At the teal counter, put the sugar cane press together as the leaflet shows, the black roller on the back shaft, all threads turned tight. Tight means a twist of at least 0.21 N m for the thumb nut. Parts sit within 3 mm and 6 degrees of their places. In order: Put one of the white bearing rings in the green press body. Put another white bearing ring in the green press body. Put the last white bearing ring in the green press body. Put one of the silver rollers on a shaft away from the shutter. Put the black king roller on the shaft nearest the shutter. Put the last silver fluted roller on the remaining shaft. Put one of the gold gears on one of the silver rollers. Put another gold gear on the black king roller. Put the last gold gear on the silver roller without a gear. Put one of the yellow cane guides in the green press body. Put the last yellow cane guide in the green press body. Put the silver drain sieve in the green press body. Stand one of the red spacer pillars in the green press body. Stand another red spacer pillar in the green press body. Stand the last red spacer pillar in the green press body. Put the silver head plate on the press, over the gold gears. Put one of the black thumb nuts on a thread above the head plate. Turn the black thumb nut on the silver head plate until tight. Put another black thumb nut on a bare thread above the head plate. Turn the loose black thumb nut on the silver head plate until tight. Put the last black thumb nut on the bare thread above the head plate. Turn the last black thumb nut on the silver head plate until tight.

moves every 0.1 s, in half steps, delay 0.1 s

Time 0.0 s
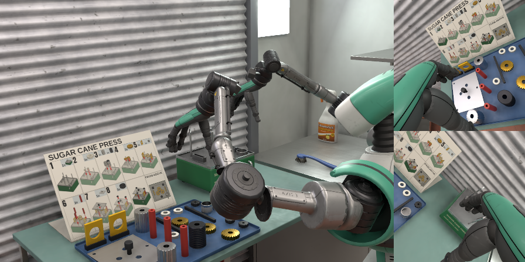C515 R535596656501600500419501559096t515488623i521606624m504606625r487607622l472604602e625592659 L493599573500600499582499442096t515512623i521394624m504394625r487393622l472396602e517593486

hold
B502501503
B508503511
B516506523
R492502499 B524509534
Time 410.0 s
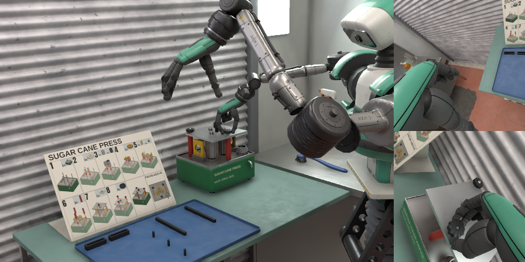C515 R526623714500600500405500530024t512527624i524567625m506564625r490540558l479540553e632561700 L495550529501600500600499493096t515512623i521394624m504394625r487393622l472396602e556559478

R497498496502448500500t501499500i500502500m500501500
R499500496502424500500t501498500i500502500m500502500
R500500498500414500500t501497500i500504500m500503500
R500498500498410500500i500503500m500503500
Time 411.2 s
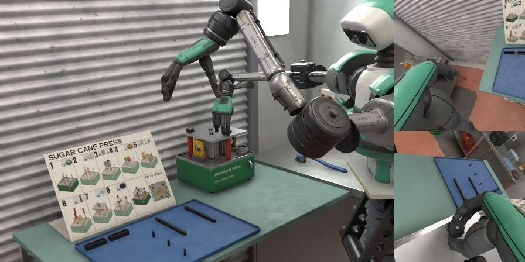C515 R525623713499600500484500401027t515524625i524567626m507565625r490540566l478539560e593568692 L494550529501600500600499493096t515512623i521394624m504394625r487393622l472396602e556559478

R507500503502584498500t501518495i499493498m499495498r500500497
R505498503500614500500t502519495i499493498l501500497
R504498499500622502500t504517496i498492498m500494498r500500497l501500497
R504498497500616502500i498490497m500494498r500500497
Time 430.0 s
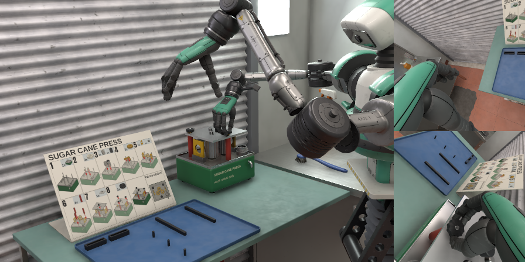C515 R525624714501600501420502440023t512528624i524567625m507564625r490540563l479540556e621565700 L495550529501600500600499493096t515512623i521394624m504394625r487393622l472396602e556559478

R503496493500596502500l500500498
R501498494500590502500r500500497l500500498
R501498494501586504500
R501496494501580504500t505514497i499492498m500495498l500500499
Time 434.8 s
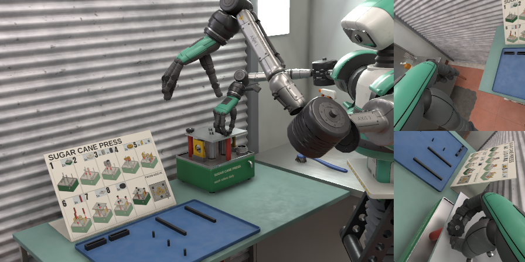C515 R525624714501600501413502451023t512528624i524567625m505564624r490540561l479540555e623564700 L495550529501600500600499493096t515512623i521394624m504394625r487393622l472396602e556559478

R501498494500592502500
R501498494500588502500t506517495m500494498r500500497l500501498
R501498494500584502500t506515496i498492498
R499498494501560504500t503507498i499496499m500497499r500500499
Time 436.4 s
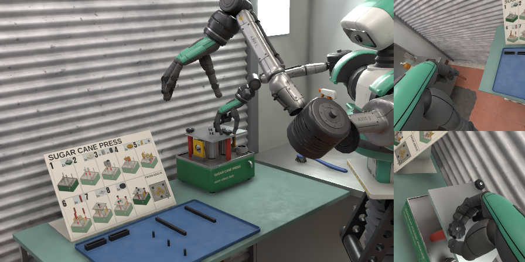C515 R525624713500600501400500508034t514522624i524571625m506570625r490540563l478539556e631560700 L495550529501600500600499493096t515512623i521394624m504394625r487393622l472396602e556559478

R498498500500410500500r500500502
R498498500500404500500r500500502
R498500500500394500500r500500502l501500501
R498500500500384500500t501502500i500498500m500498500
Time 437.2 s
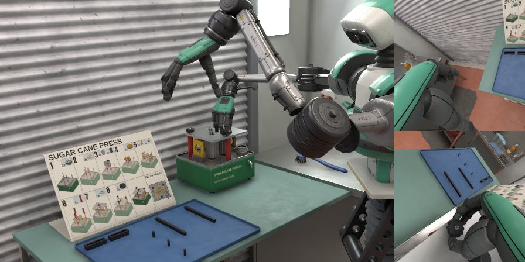C515 R525624713499600500478500403028t515525624i524568626m506567625r490540566l479539559e594572692 L495550529501600500600499493096t515512623i521394624m504394625r487393622l472396602e556559478

R504500501502526498500t500499500i500501500m500496500e535494516
R504500501500576498500t500502500i499499500m500499500
R506500501500610498500t500509498i499496499m500498499r500500499
R506498499500622500500t501515497i499493499m500495498r500500497l500500498
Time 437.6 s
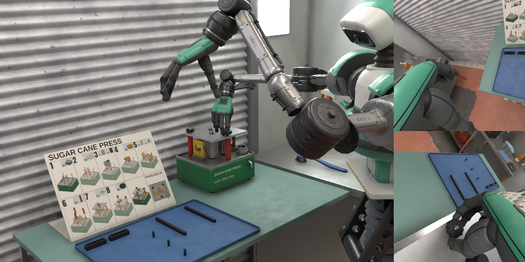C515 R525624713500600501454501411027t514525625i524569626m506565626r490540566l479539559e608570698 L494550529501600500600499493096t515512623i521394624m504394625r487393622l472396602e556559478

R504498497500618502500t503519495i499491498m499491496
R501498496498606502500m499490496r500500497l501500497
R501498496498596502500t505518495i499491498m499489496r500500497
R501498496500590502500m500490496l501501498
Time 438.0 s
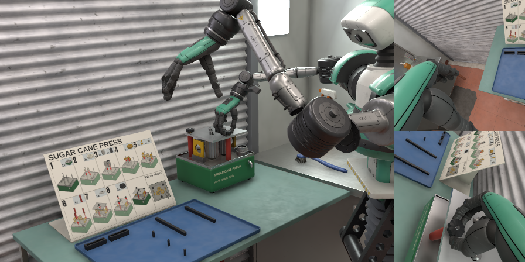C515 R525624714501600501405501469024t513527625i524567625m506565625r490540563l479539557e627562700 L495550529501600500600499493096t515512623i521394624m504394625r487393622l472396602e556559478

R501498496500588502500r500500497l500500498
R499498494500582502500t504515496i499493498m500492497e516494501
R499498494500554502500t501506499i500498499m500497499r499500500l500499500
R497498494502520502500t500499500i500501500m499500500r500500502l500500501
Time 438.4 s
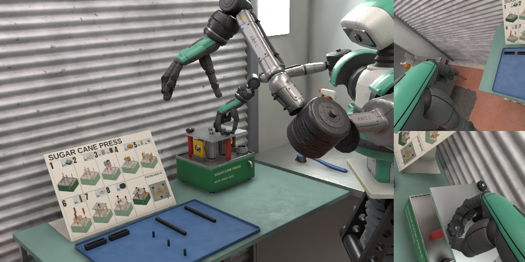C515 R525624713501600500404501526024t513527625i524567625m506565625r490540560l479539555e631560700 L495550529501600500600499493096t515512623i521394624m504394625r487393622l472396602e556559478

R499498496500476500500i500502500m500501500
R499498496500442500500t501498500i500502500m500502500
R500498498500422500500t501498500i500503500m500502500
R498498500500414500500t500496500i500504500m500504500
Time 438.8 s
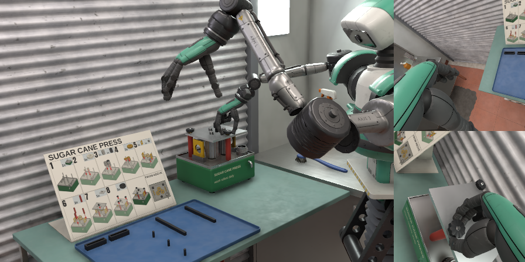C515 R525624713501600501400501505029t513524625i524569625m506567626r490540562l479539556e630560700 L495550529501600500600499493096t515512623i521394624m504394625r487393622l472396602e556559478

R498498500500410500500i500502500
R498498500500404502500t500498500m500503500l501500501
R498500500500392500500t501500500r500500502l500500502
R498500500500382500500t502507500i500496500m501495500r500500504l500500504
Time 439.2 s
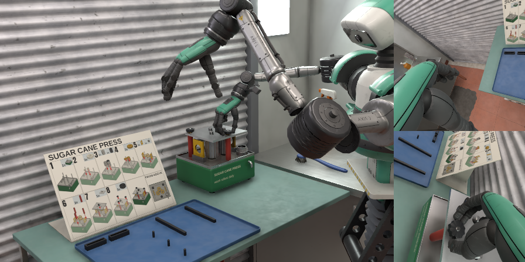C515 R525624713500600501417501445035t513521625i524572625m506571626r490540562l479539556e618567700 L495550529501600500600499493096t515512623i521394624m504394625r487393622l472396602e556559478

R498502500500380500500i500495500e358536464
R498502500500390498500t502507499i500495500m500494499
R500498498502430498500t500500499i500498500m500498499
R502500498501478496500t500507498i499496499m500496498l500500499
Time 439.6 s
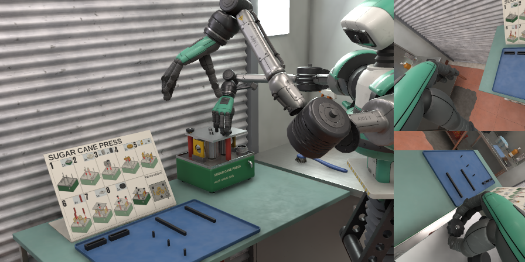C515 R525624713499600500480500402026t515526625i524569626m506566626r490540566l479539560e593572692 L494550529501600500600499493096t515512623i521394624m504394625r487393622l472396602e556559478

R504500501502538498500t500515496i499495498m500495498r500500497l500500497
R504500501502584500500m500495498l501500497
R506498501500612500500
R504498497500622500500t504515497i499494499m500495499r500500497l501501498
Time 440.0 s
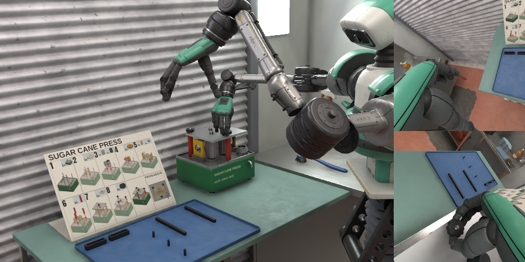C515 R525624713500600501458501409024t513527624i524567625m506564624r490540564l479539557e603572696 L494550529501600500600499493096t515512623i521394624m504394625r487393622l472396602e556559478

R503498495500616502500t505516496i499493499m499493498l500500498
R501498494500604502500t505516496r500500497l500500498
R501498494498594502500i499492498m500492497r500500497l500500498
R501498494498590502500t506517495m500493497l500501498e545474500
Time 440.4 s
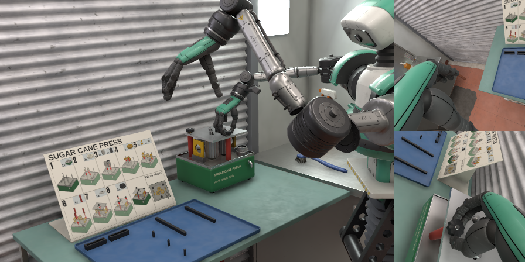C515 R525624714501600501404502473023t512528624i524567625m506564625r491540560l479540555e628561700 L495550529501600500600499493096t515512623i521394624m504394625r487393622l472396602e556559478

R501498494500586502500r499501497l500501498
R499498494500576502500t504512497i499495499m500495498r500500499l500500499
R497498494500548502500t501503500i500499500m500499500r500500501l500499501
R497498494500512502500t500499500i500501500m500501500
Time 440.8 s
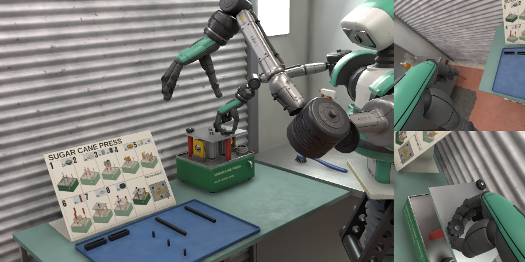C515 R526624714501600500404500527023t512528624i524567625m506565625r490540558l479540553e631559700 L495550529501600500600499493096t515512623i521394624m504394625r487393622l472396602e556559478

R497498494502468500500t500499500i500502500m500501500
R497500496502436500500t501499500i500502500m500502500
R497500496500420500500t501498500i500503500m500502500
R500498500500414500500t501498500i500503500m500504500
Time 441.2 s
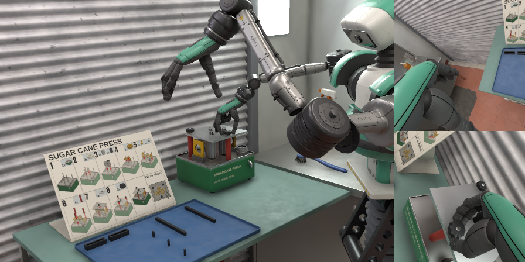C515 R525624713501600501400501502029t512524625i524569625m506567625r490540559l478540554e630560700 L495550529501600500600499493096t515512623i521394624m504394625r487393622l472396602e556559478

R500498500500408500500t500498499m500503500
R498500502498400500500i499500500m500501500
R498500502498390500500t501499500i500499500m500501500r500500502l500500502e401542491
R498500500500382500500t503505500i500495500m500495500r500500507l500500506
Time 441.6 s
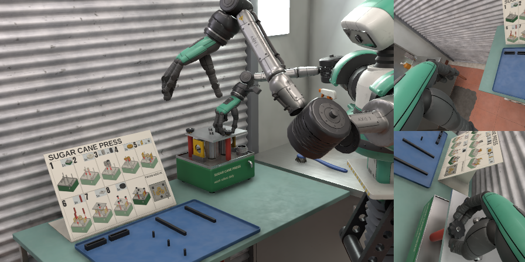C515 R525624713500600501419501441033t512522624i524571625m506570625r490540559l478540554e617568700 L495550529501600500600499493096t515512623i521394624m504394625r487393622l472396602e556559478

R496500501502380500500t502504500
R500504498502396498500t502504500i500495500
R500498498502438498500t501500500i499500500m500495500
R502500500501490496500t500499500i500501500m501495500
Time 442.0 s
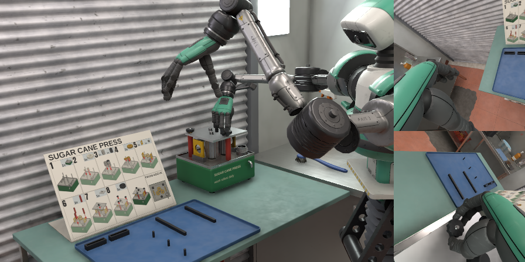C515 R524624713499600500482500402027t515525624i524568626m506565625r490540566l478539560e593572692 L494550529501600500600499493096t515512623i521394624m504394625r487393622l472396602e556559478

R505500503502550498500
R507500503502592500500t500504499i500497499m500500499l501500499
R509498503500616500500t501510498i499494499m500499498r500500498l501500498
R506500501500620500500t502514497i499492498m499494497r500500497l501500497
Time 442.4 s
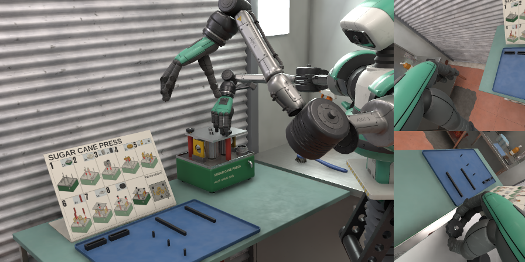C515 R525624713500600502446502416027t514524624i524567625m507564625r490540566l479539560e611570698 L494550529501600500600499493096t515512623i521394624m504394625r487393622l472396602e556559478

R502498498498614502500t503516496i499492498m499490496
R502498498500602502500i499491498r500500497l500500497
R502498498500594502500r500500497
R501498496500588502500i499492498l500500498
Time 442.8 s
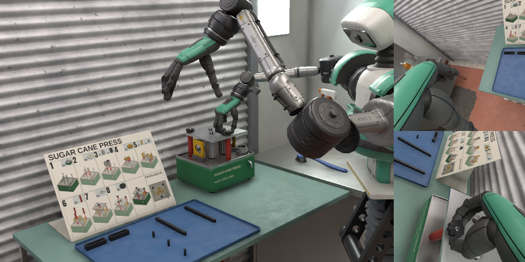C515 R525624714501600501403501475024t514526624i524566625m506564625r491540563l479540556e628562700 L495550529501600500600499493096t515512623i521394624m504394625r487393622l472396602e556559478

R501500496500586502500r499500497l500501498
R501498496500572502500t502510498i499496499m500495498r500500499l500500499
R501498496500542502500t501502500i500499500m500499500r500500501l500500501
Rt500499500i500501500m500501500
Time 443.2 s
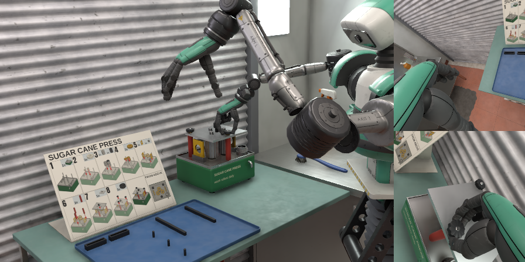C515 R525624713500600501404500528025t513526624i523566625m506564625r490540560l479540554e631559700 L495550529501600500600499493096t515512623i521394624m504394625r487393622l472396602e556559478

Rt501498500i500501500m500501500
Rt501498500i500502500m500501500
Rt501498500i500503500m500502500
Ri500502500m500502499
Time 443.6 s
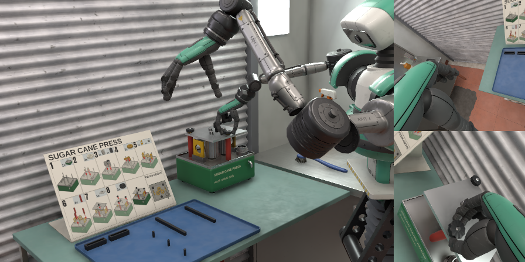C515 R525624713500600501405500530030t513523624i524569625m506567626r491540562l479540556e631559700 L495550529501600500600499493096t515512623i521394624m504394625r487393622l472396602e556559478

hold
R500500500500474500500t500501500
R500500500500444500500t501500500i500501500m500503500r500500501l500500501
R500500502500424500500r500500502
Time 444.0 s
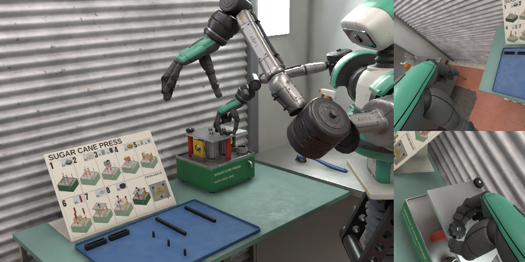C515 R525624713501600501401500513032t514523624i524570625m506569625r491540562l479540556e631559700 L495550529501600500600499493096t515512623i521394624m504394625r487393622l472396602e556559478

R498500502500414500500l500500502
R498500502500410500500r500500502
R498500500500404500500
R498500500500394500500l501499501e413542493
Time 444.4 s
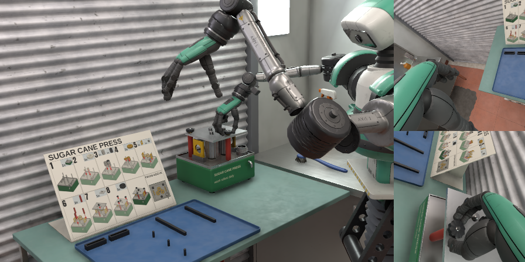C515 R525624713501600501411501454033t514523624i524571625m506571625r491540564l478540558e623565700 L495550529501600500600499493096t515512623i521394624m504394625r487393622l472396602e556559478

R498500500500382500500t501502500i500497500m501498500r499500502l501499502
R498500500502380500500t501504500i500501500m501496500
R500504500502388498500i500501500l500500501
R500500498500426498500t500503500m500496500
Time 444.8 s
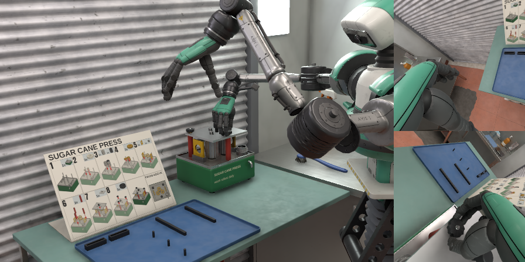C515 R525624714499600501471500404029t515526624i523571625m507568625r490540566l479539560e598572694 L495550529501600500600499493096t515512623i521394624m504394625r487393622l472396602e556559478

R502500498501472496500t500503500m500496500
R502500500502532498500t499499500m500496500
R504500501502580498500t499499500m500496500
R506500501500610500500t500505499i500498500m500499500
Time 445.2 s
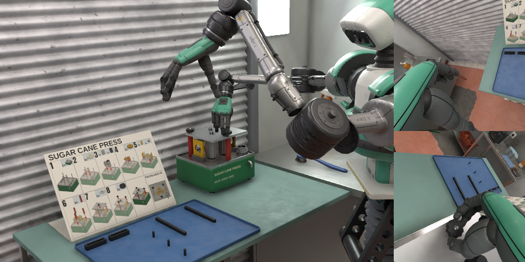C515 R524624713500600501469501405029t515524624i524571625m507564625r490540566l479539560e595573693 L494550529501600500600499493096t515512623i521394624m504394625r487393622l472396602e556559478

R506500501500622500500t502512497i500495499m499497498r500501498l500500498
R504500499500618500500t503519495i499492498m499494497r500500497l501500497
R502500498500606502500m499491497
R499500496500596502500m500490497r500500497l501501497
